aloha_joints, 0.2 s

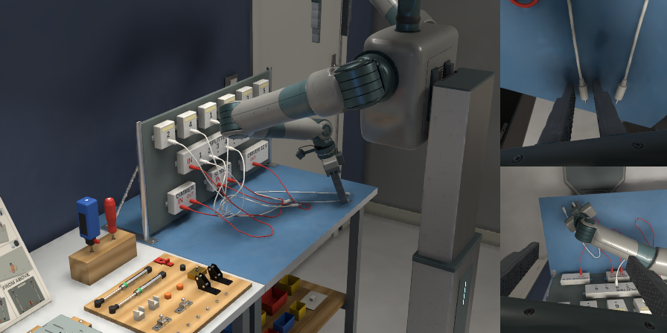R joints 119 29 -66 126 -48 103 -63, 342 -107 1467, 1 0 -100, 18 98 0, 128. L joints 68 0 -113 105 74 -58 -37, 295 -148 917, -28 -20 -94, 57 -82 0, 25. Torso joints 920. Base. Camera -655 1761 1909, 53 -76 -38, -82 -57 -1
[1.187, 0.004, -1.975, 1.830, 1.292, -1.019, -0.648, 0.20, 2.071, 0.511, -1.158, 2.198, -0.830, 1.790, -1.098, 1.00, 0.920, 0.000, 0.000, 0.000]

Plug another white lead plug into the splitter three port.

[1.187, 0.003, -1.975, 1.832, 1.293, -1.020, -0.646, 0.05, 2.071, 0.511, -1.158, 2.198, -0.830, 1.790, -1.098, 1.00, 0.920, 0.000, 0.000, 0.000]
